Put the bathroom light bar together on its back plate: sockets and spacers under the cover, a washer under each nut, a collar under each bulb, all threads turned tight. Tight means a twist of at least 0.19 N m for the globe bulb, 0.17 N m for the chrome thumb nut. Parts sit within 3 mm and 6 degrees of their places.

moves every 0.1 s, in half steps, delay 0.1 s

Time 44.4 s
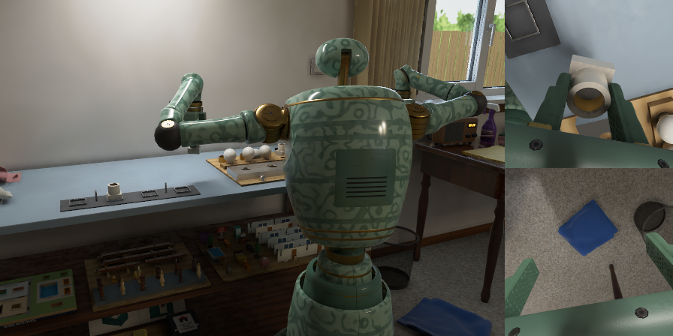C517 R654595701501600500469500595110e702559650 L446600640501600501507499600037e440578575

Re501500502 L418504400498460501500e541456395
L421510401498462501500e545446402
L419520402499466504500e547464416
L425538406501470502500e544490434
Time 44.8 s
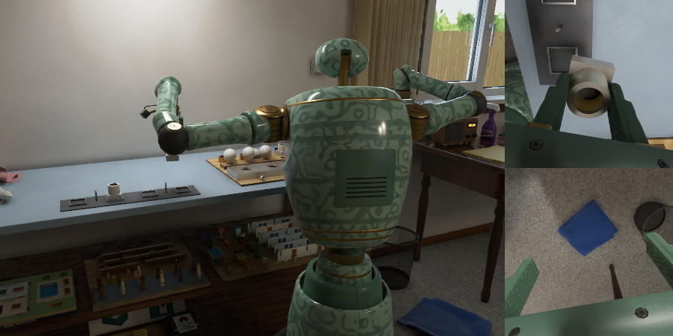C517 R654595701501600500469500595110e702560651 L429602620501600500479500598037e448573555

L441562424501478502500
L457580444499486503500
L478574471498494501500
L495556489
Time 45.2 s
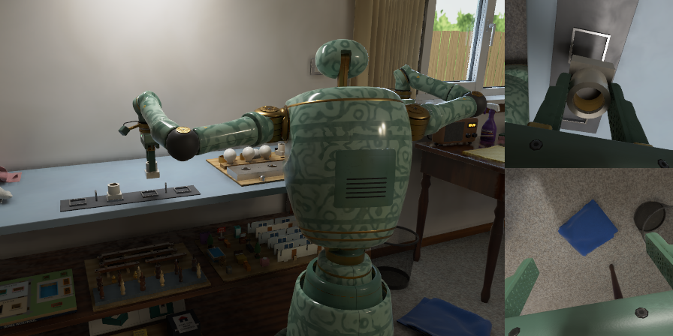C517 R654595701501600500469500595110e702560651 L416614603500600501463499593037e455576545

L501532497
L502514499
L500504500
L500504500e501512502
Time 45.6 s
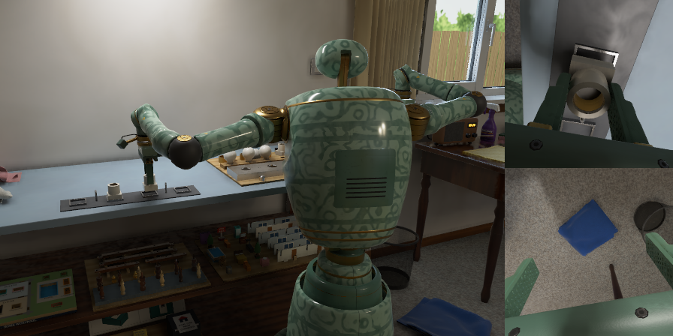C517 R654595701501600500469500595110e702560651 L415623602500600500463500593037e456581544

hold
hold
hold
L500500500
L496504501501500502500
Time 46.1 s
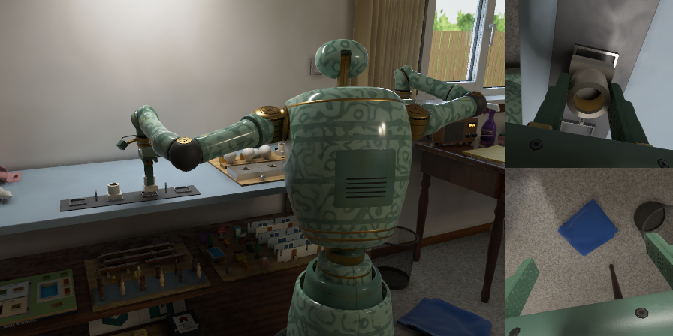C517 R654595701501600500469500595110e702560651 L415623602500600500463500593037e456582544

L494506502
L496508501499498503500
L498510501
L500510500
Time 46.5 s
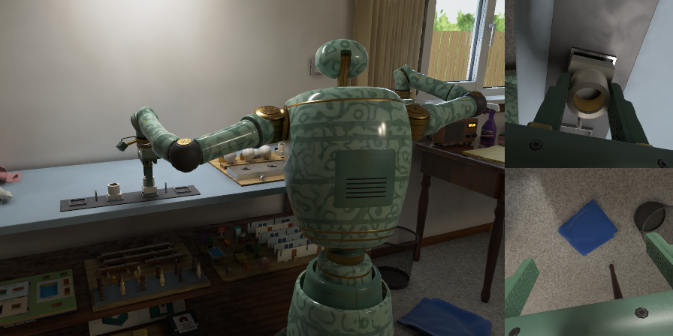C517 R654595701501600500469500595110e702560651 L414625602499600500462500593037e456583545

L500510500
L500510500
L500508500
L502504499
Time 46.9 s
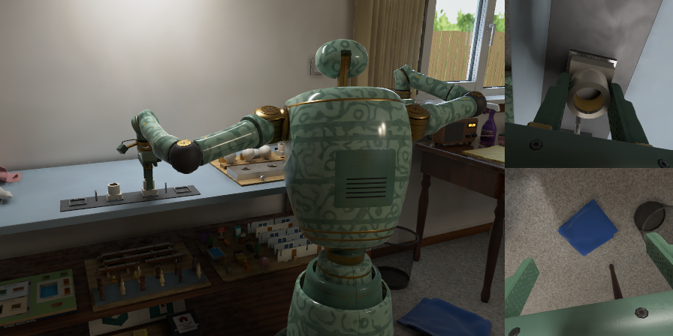C517 R654595701501600500469500595110e702560651 L414628602498600499462500592037e456584545

hold
hold
L499500498500500500512
L499502498
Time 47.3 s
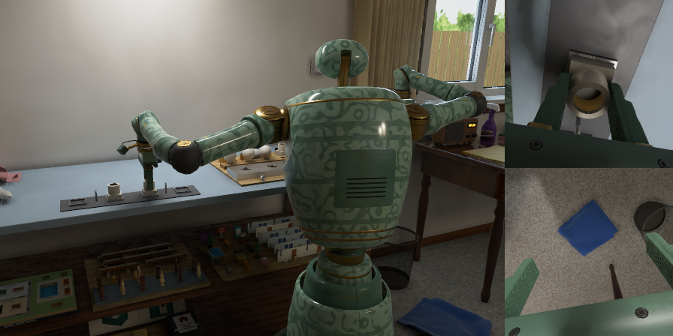C517 R654595701501600500469500595110e702560651 L414628602498600499462500592037e457585545

hold
hold
hold
hold
L500482500
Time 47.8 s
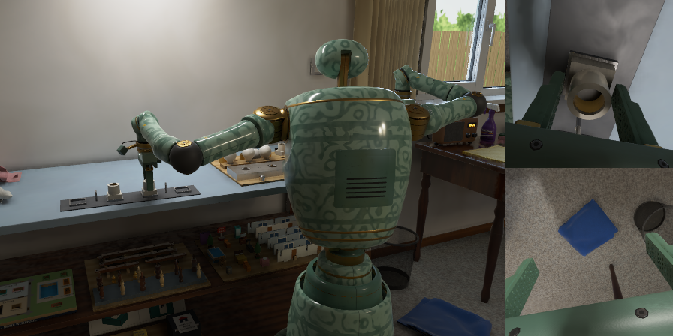C517 R654595701501600500469500595110e702560651 L414628602498600499462500592049e457585545

L503464501
L506456506e494480502
L511456515
L530472543500494500500
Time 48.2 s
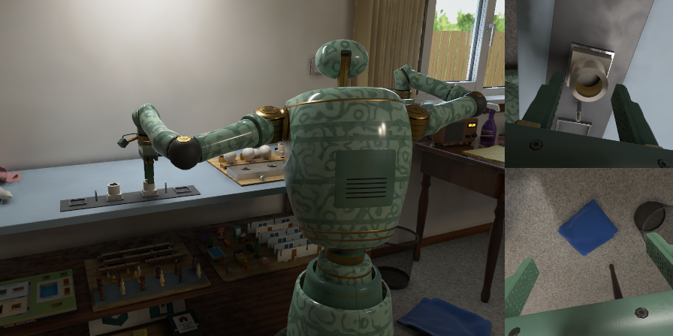C517 R654595700501600500469500595110e702560651 L415621603498600500462500592049e456581545

L553490569502482499500
L568498590502468499500e471478534
L575500598503456501487e464476551
L580500601504450501500e461472562
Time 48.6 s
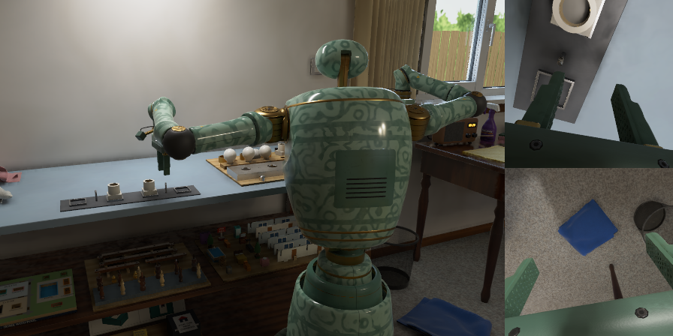C517 R654594701501600500469500595110e702560651 L426619619498600500447499585047e451576550

L584500602504448499500e459474571
L587498598506448498500e461480583
L589500596506448498500
L590500593506448498500
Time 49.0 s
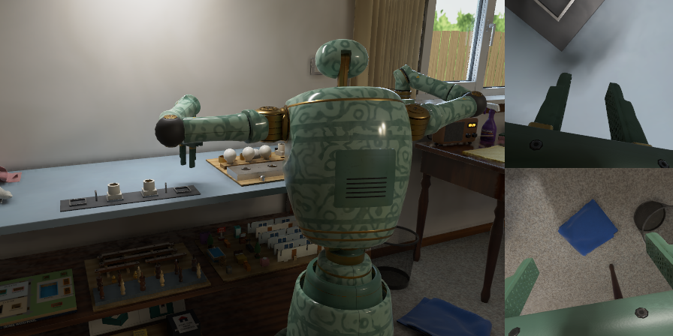C517 R654595701501600500469500595110e702560651 L444619641496600502419496558036e443570565

L591498591506448498500
L596498587506448498500
L600498586506446498500
L601498582506448498500
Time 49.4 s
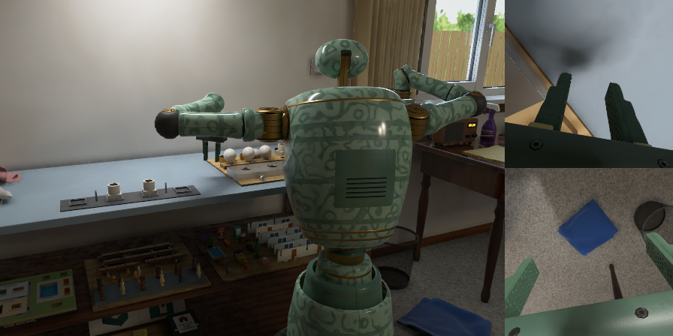C517 R654595701501600500469500595110e702560651 L464619660495600504403495523036e437569588

L602498577508448498500e513500624
L607498574508448498500e527490626
L609498573508448498500
L610500570507448496500
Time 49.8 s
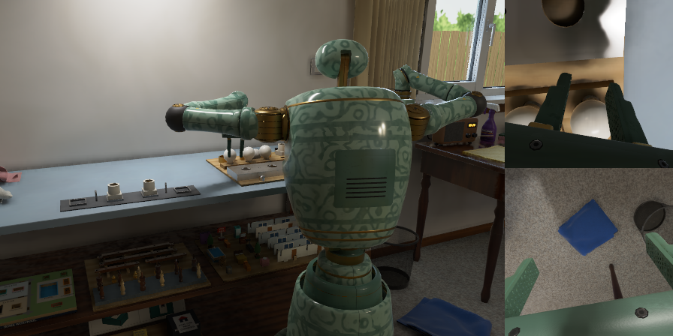C517 R654594701501600500469500595110e702560651 L487619677494600507401495484036e440569616

L609504567507450496500
L610510564508460498500
L602516558506472498500
L576524543504484499500
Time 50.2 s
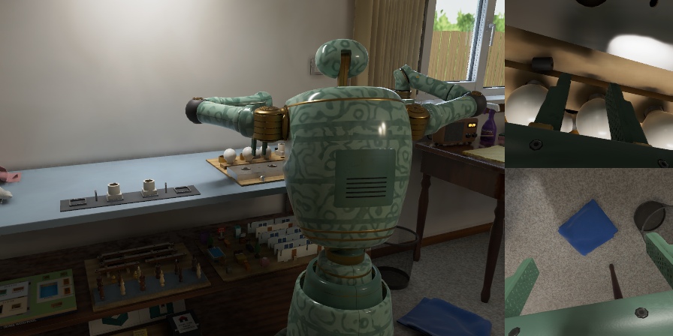C517 R654595701501600500469500595110e702559651 L510621691493599509412498453036e453567641

L548530527
L521524514
L504512505
hold
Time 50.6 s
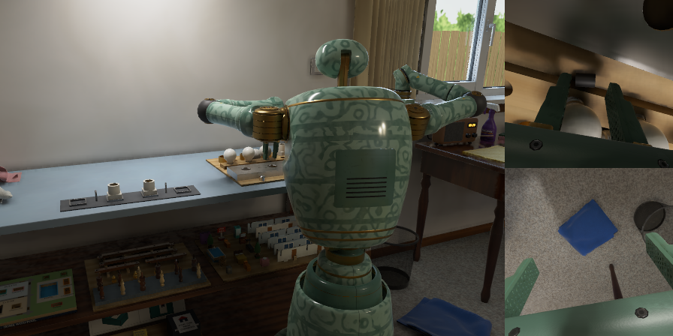C517 R654595701501600500469500595110e702560651 L519626696493599510414499449036e462569652

L500500500
hold
hold
L501508502
L499518504501500497500
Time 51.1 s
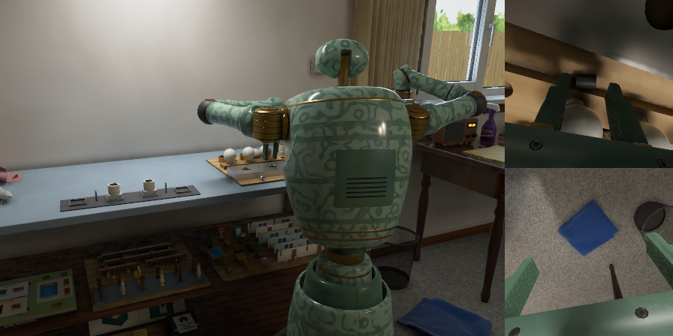C517 R654595701501600500469500595110e702560651 L519627696493599510414499449036e462569652

L499528504
L499528504
L501520502
L500508500
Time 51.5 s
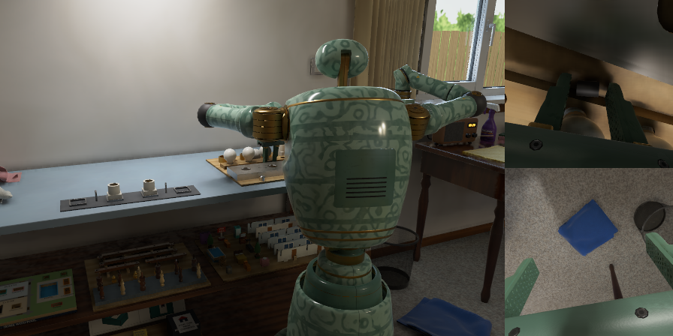C517 R654595701501600500469500595110e702560651 L519632697494599510414500449036e462573652

L499502498
hold
L500500500500500500464
hold
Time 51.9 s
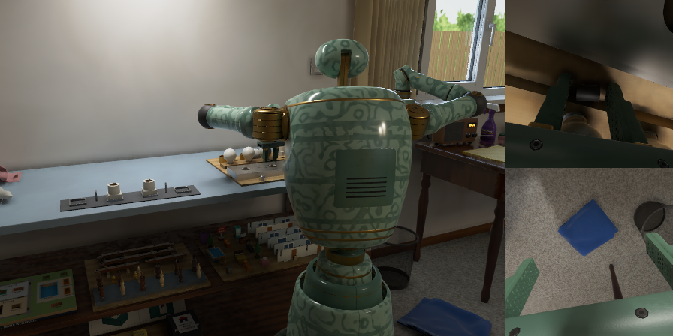C517 R654595701501600500469500595110e702560651 L519633697494599510414500449036e462574652

hold
hold
hold
hold
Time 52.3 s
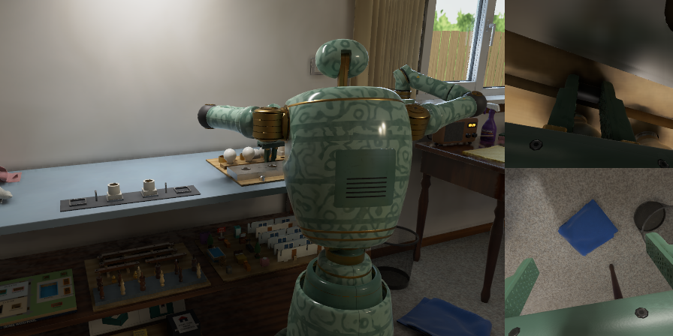C517 R654595701501600500469500595110e702560651 L519633697494599510414500449022e462574652

L501482496
L502460493
L503428489500496500500
L500402485500494500500
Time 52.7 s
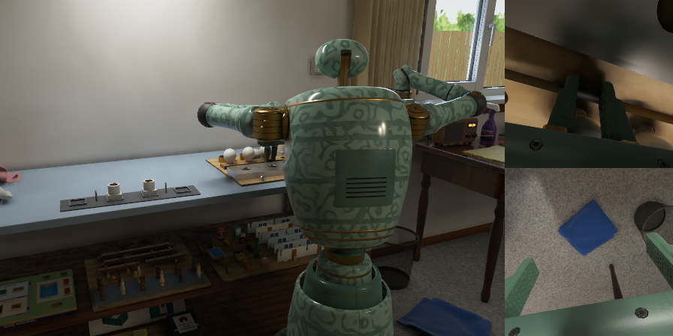C517 R654595701501600500469500595110e702560651 L520629697494599511414501449022e462571652

L482390483497488499500
L462394480497482497500
L435426474499478496500
L412460467499478498500e444488429
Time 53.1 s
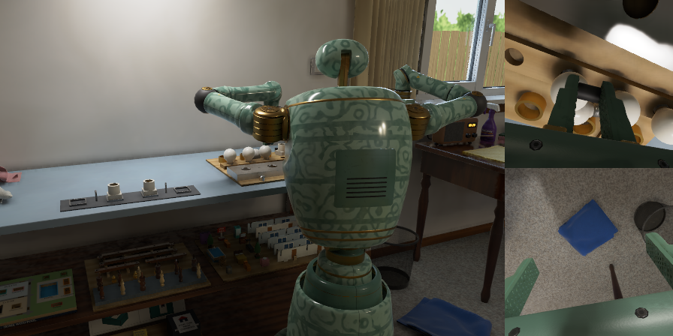C517 R654595701501600500469500595110e702560651 L516608693495599510419501442022e459557647

L392486462497476499500e439512418
L379496462497476499500
L375500462497474497500
L372500460497474497500
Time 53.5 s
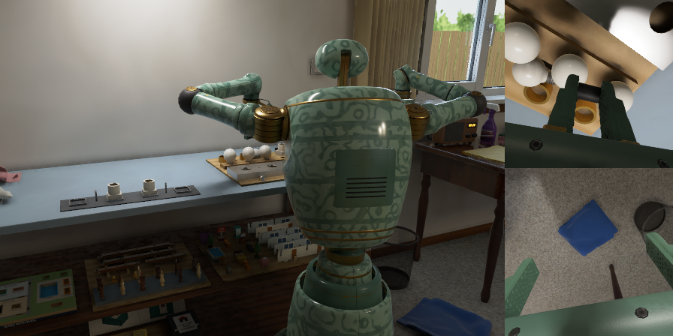C517 R654595701501600500469500595110e702560651 L494603686495600509430503429022e447557630

L373500462497474499500
L373500462497474499500
L375500462497474499500
L374500460497474499500
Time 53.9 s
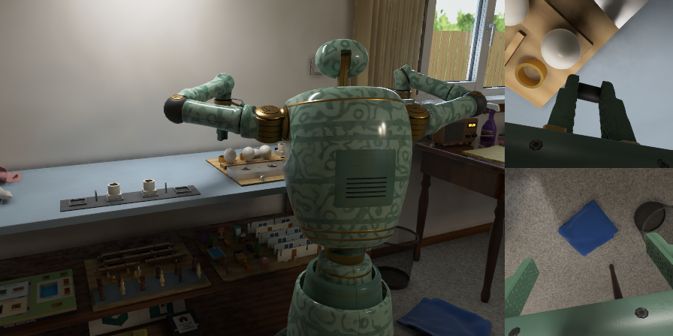C517 R654595701501600500469500595110e702560651 L468603678497600506445503417022e439562611

L374500458497474499500
L375502455497474499500
L377502455497476499500
L377502457497476499500
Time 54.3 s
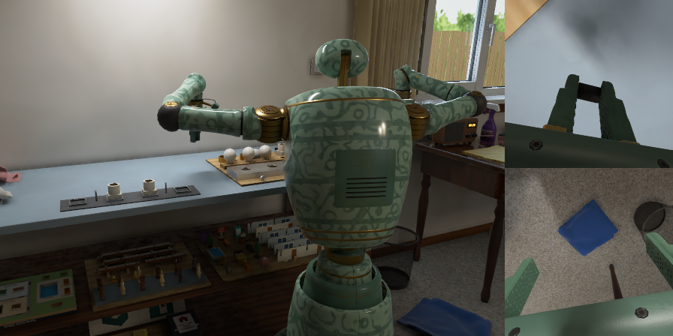C517 R654595701501600500469500595110e702560651 L441603669498600504461503408022e437566597

L391514461497476499500
L410536467497478499500
L433572475496478501500
L455602483496480501500
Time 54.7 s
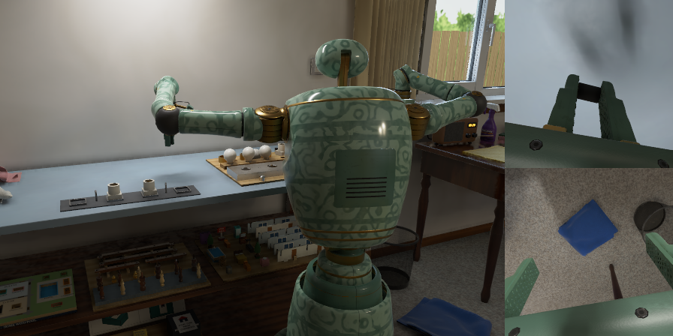C517 R654595701501600500469500595110e702560651 L419606661500600502478502403022e437568592

L474610491498486501500
L487602493500492500500
L494570495
L497542497
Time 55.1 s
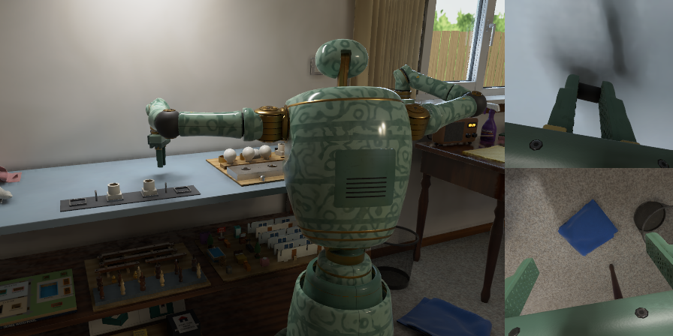C517 R654595701501600500469500595110e702560651 L413628659500600499488499401022e437570591

L499520498
L500508500
L500502500
hold
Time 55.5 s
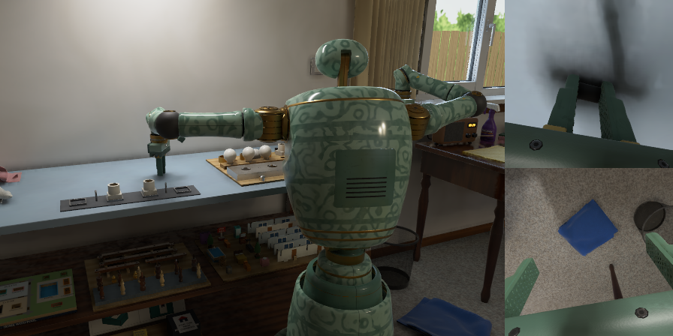C517 R654595701501600500469500595110e702560651 L412634659500600500488500401022e437571591

hold
L501500497
L501504497
L499508498
L500506500
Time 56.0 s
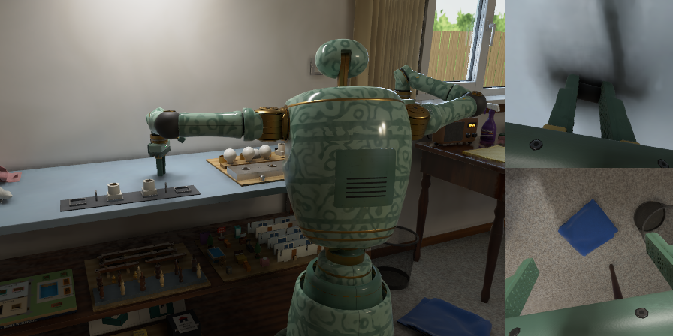C517 R654595701501600500469500595110e702560651 L412635659500600500488500401022e437571591

L500502500
hold
hold
L500502500500500500520
hold
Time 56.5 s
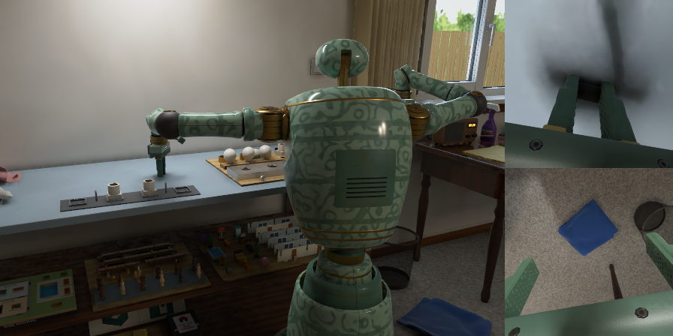C517 R654595701501600500469500595110e702560651 L412635659500600500488500401022e437571591

hold
hold
hold
L500496500
L500494500502504499500
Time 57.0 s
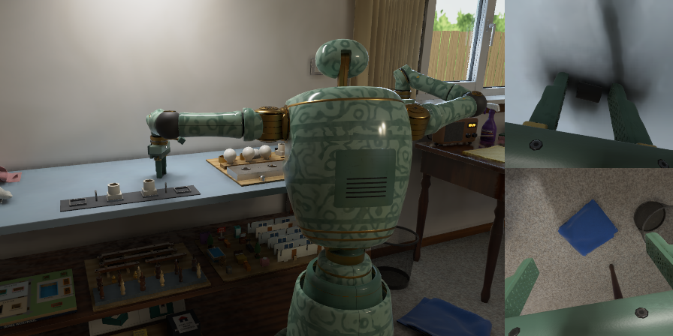C517 R654595701501600500469500595110e702560651 L412635659500600500488500401042e437571591

L500492500508516500500
L500492500513532500500
L500492500519548500500
L500492500524558503500
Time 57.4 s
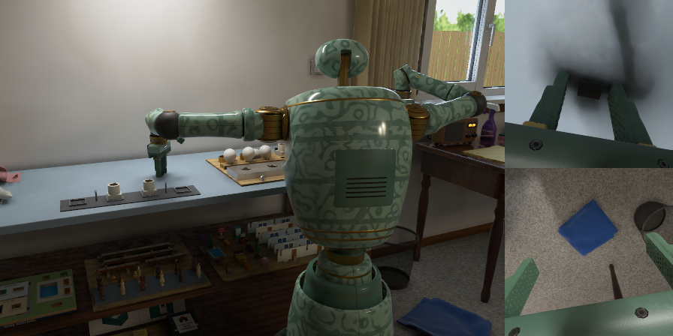C517 R654595701501600500469500595110e702560651 L412634659500600505476504403042e437571589

L498494501525560505500
L498494501524560509500
L497494499524558511500
L499494498525558513500
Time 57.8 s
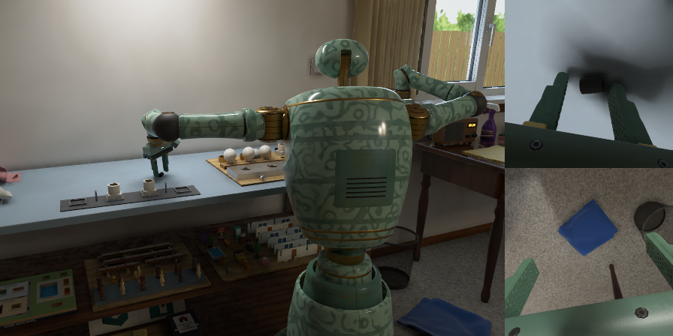C517 R654595701501600500469500595110e702560651 L412633659503598521437518424042e438570581

L499494498526558515500
L497496499527558519500
L497496499527556521500
L497494499526556523500
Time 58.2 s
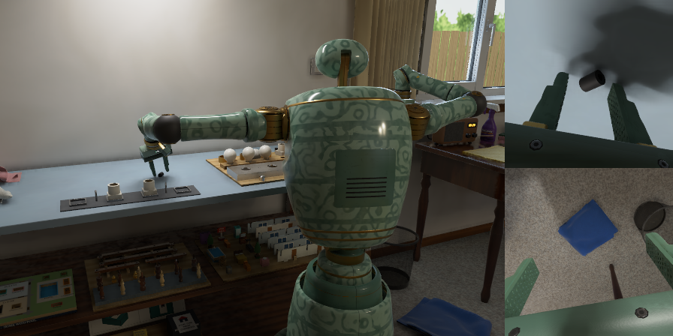C517 R654595701501600500469500595110e702560651 L412632659505593535412521457042e440571574

L499494498527554527500
L499496498525548526500
L499498496519534519500
L497498497512520511500
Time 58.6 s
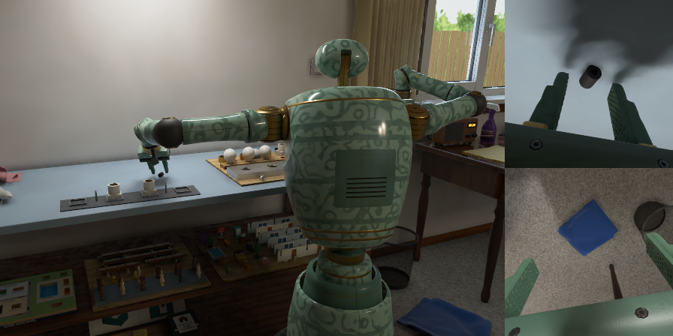C517 R654595701501600500469500595110e702560651 L412631659507585552400506503042e442572567

L499498498504510505500
L499498498501504502500
hold
hold
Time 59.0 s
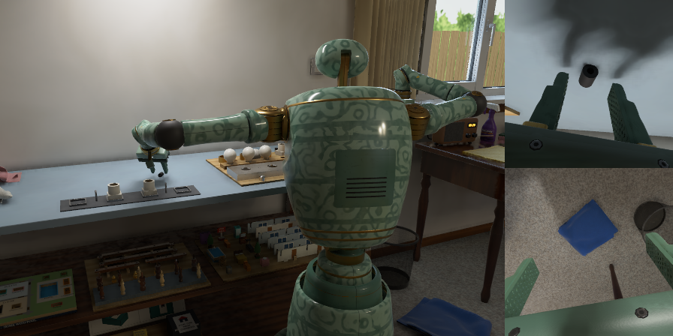C517 R654595701501600500469500595110e702560651 L411631658508583556401500513042e442573566

hold
L503506501500502500488
L503510501
L503512501501504502500
L503512501501506502500
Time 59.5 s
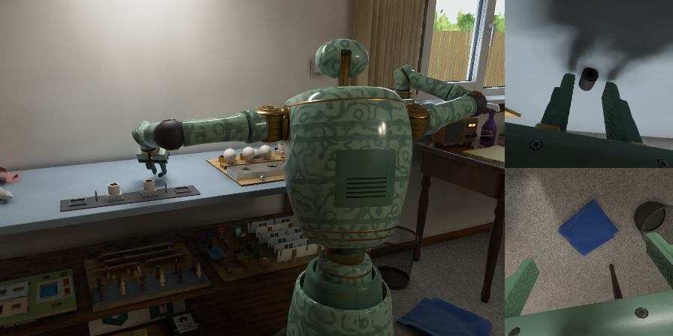C517 R654595701501600500469500595110e702560651 L411632659508583556401501514030e442573566

L503508501
L502504499
hold
hold
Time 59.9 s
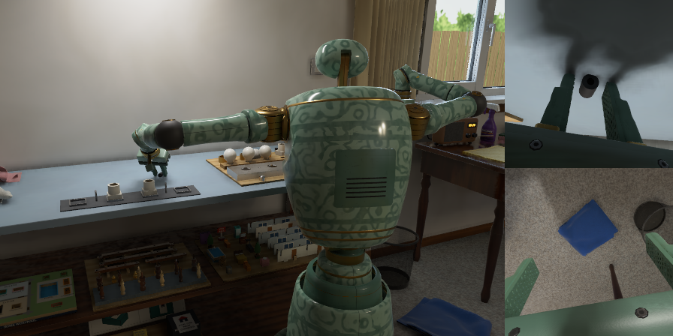C517 R654595701501600500469500595110e702560651 L412634659509583556401500516030e442573567

L500500500500500500470
hold
hold
hold
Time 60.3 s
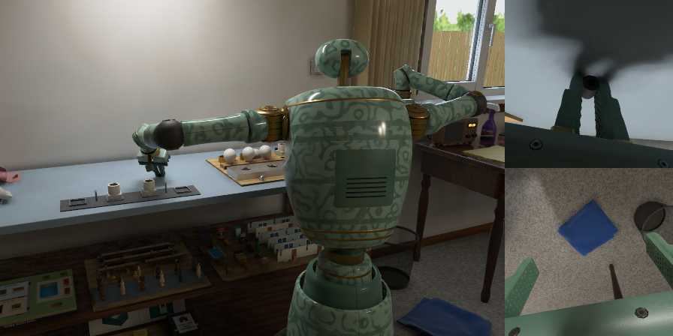C517 R654595701501600500469500595110e702560651 L412635659509583556401500516014e442573567

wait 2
L499496498
L499494498501500502500
L497490499498506513500
L497486499496516528500
L496488499493524544500
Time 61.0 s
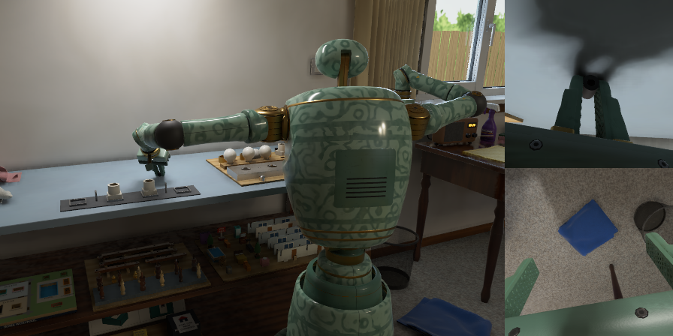C517 R654595701501600500469500595110e702560651 L411634659507583555402496518014e442573566

L495490497488528556500
L495490497485530559500e503498491
L496490499481532558500e500500500
L497492499477532555500e497496509
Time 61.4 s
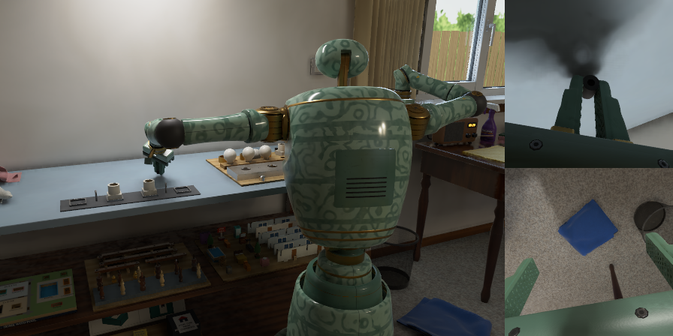C517 R654595701501600500469500595110e702559651 L411631659488586550413467536014e443572564

L500496500473530555500e494494514
L500496500469530554500
L500496500466530552500
L501498497463528549500
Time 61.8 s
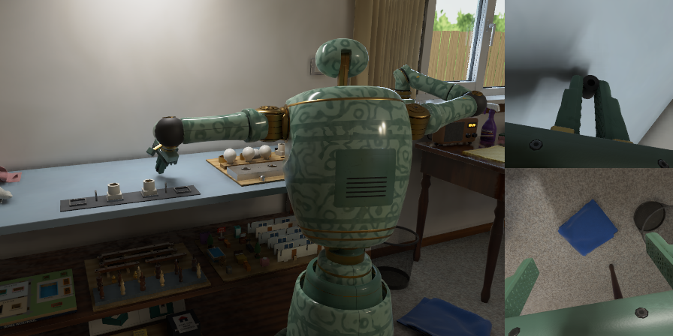C517 R654594701501600500469500595110e702559651 L410630659461583538447445565014e442571567

L502500499460526548500
L502500499458526547500
L501500497453524544500
L501500497450522541500
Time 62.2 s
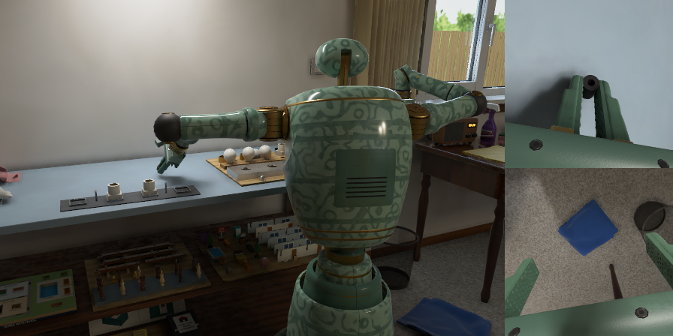C517 R654595701501600500469500595110e702559651 L411630659438574526483455588014e439570575

L501500497449520539500
L501504497452516534500
L501508497458512528500
L501508497476506516500
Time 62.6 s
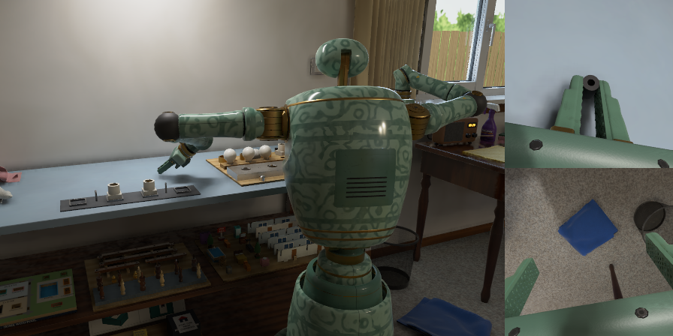C517 R654595701501600500469500595110e702559651 L411630658422561511505489599014e437571586

L499508498
L499506498
hold
hold
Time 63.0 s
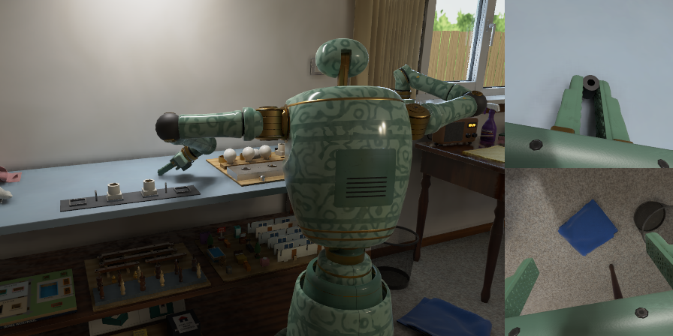C517 R654595701501600500469500595110e702559651 L411632658418556507509500600014e437573590

hold
L500502500
L500506500
L500510500
L501510497
